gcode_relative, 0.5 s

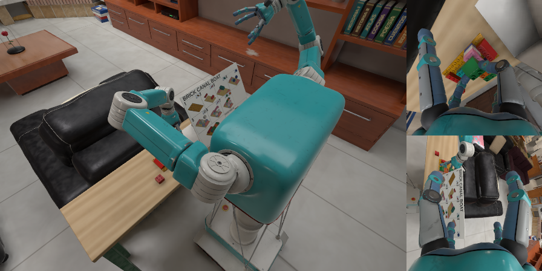R 356 -307 504, 48 69 -54, 82 -58 -1, 126, tips 0 -73 123, 72 0 123, 0 72 123, -72 0 123. L 459 57 109, -10 0 -100, -7 -100 1, 25, tips 0 19 122, 85 0 118, 0 -20 122, -80 0 120. Base. Camera -119 489 858, 45 -50 -74, -76 -65 -2

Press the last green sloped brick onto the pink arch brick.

T2 G91 G1 X-2.2 Y0.1 Z-15.0 A0.0 B0.0 C0.0 S10.5
